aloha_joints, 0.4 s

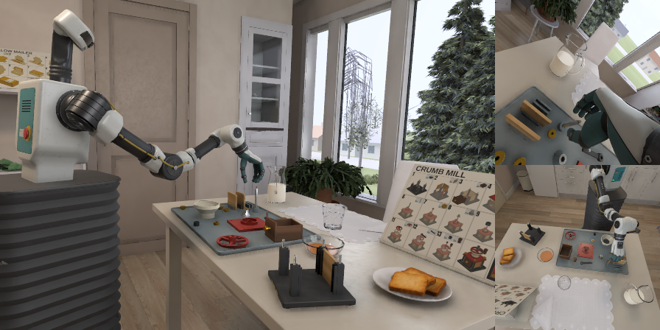R joints 57 -2 65 -12 -81 14, 695 -245 896, -2 -2 -100, 96 -26 -2, 31, tips 15 24 124, 21 70 125, 4 70 125, -12 70 122, -27 72 109. Torso joints 275. Base. Camera -419 -1216 1143, 74 66 -12, 67 -75 3
[0.988, -0.036, 1.131, -0.218, -1.421, 0.242, 0.32, 0.015, 0.024, 0.124, 0.021, 0.070, 0.125, 0.004, 0.070, 0.125, -0.012, 0.070, 0.122, -0.027, 0.072, 0.109, 0.275, 0.000, 0.000, 0.000]

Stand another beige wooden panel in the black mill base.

[0.982, -0.170, 1.004, -0.342, -1.286, 0.364, 0.32, 0.015, 0.023, 0.125, 0.021, 0.070, 0.125, 0.004, 0.070, 0.125, -0.012, 0.070, 0.122, -0.027, 0.072, 0.109, 0.275, 0.000, 0.000, 0.000]
